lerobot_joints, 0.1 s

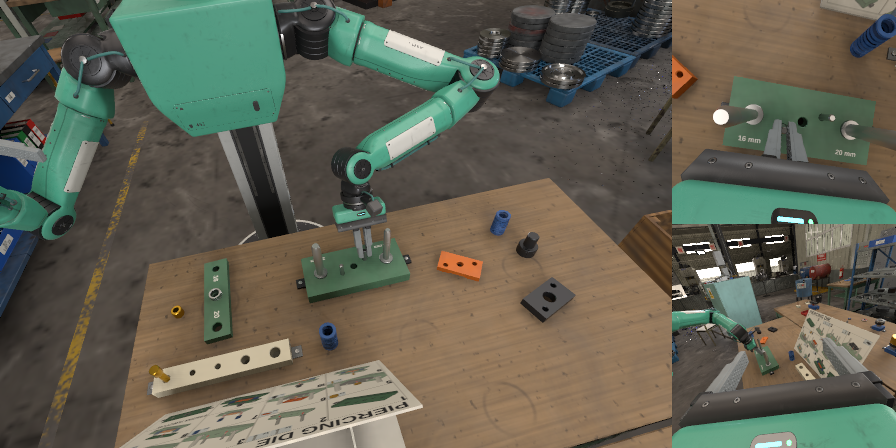R joints 27 38 16 122 -74 81 -25, 498 -274 418, 37 91 -16, 93 -38 2, 110. L joints 56 60 -80 128 -137 77 71, 491 252 57, 39 0 -92, 0 -100 0, 9. Torso joints 699. Base. Camera 963 132 697, -67 9 -74, 21 97 -8
{"right_j1.pos": 26.7, "right_j2.pos": 37.6, "right_j3.pos": 16.2, "right_j4.pos": 121.6, "right_j5.pos": -74.4, "right_j6.pos": 80.9, "right_j7.pos": -24.6, "right_grip.pos": 100, "left_j1.pos": 56.4, "left_j2.pos": 59.7, "left_j3.pos": -80.2, "left_j4.pos": 127.8, "left_j5.pos": -136.6, "left_j6.pos": 76.9, "left_j7.pos": 71.1, "left_grip.pos": 8, "t1.pos": 699.0, "forward.pos": 0.0, "left.pos": 0.0, "turn_left.pos": 0.0}

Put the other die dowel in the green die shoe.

{"right_j1.pos": 27.1, "right_j2.pos": 37.7, "right_j3.pos": 15.8, "right_j4.pos": 121.4, "right_j5.pos": -74.6, "right_j6.pos": 80.8, "right_j7.pos": -24.5, "right_grip.pos": 100, "left_j1.pos": 55.7, "left_j2.pos": 59.3, "left_j3.pos": -80.8, "left_j4.pos": 126.5, "left_j5.pos": -136.7, "left_j6.pos": 76.1, "left_j7.pos": 70.8, "left_grip.pos": 0, "t1.pos": 697.9, "forward.pos": 0.0, "left.pos": 0.1, "turn_left.pos": 0.0}
